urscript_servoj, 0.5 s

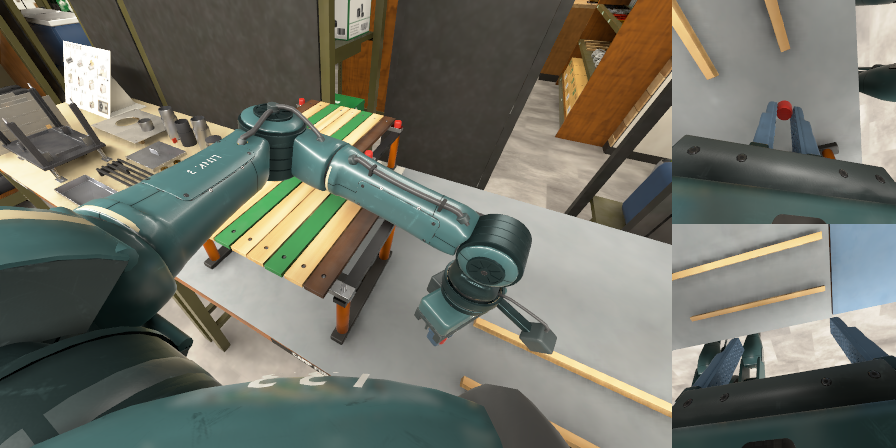R joints -10 99 27 121 -73 99 -144, 329 -378 260, 0 0 -100, 0 -100 0, 110. L joints 86 14 -98 109 82 -82 -26, 347 -15 82, 1 -1 -100, -85 53 -1, 19. Torso joints 384. Base. Head 30 45. Camera 100 40 514, 62 35 -70, 49 -87 0
servoj([-0.1781, 1.7300, 0.4747, 2.1139, -1.2811, 1.7362, -2.5217]) # right
rq_move(0) # right
servoj([1.4923, 0.2425, -1.7153, 1.8981, 1.4362, -1.4366, -0.4605]) # left
rq_move(212) # left
set_torso([0.384])
set_base([0.000, 0.000, 0.0000])
set_head([0.5165, 0.7803])

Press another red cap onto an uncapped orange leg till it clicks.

servoj([-0.1759, 1.7337, 0.4773, 2.1114, -1.2760, 1.7389, -2.5220]) # right
servoj([1.6592, 0.5472, -1.5892, 2.1920, 1.6471, -1.5496, -0.1804]) # left
rq_move(255) # left
set_torso([0.381])
set_base([0.000, 0.000, -0.0002])
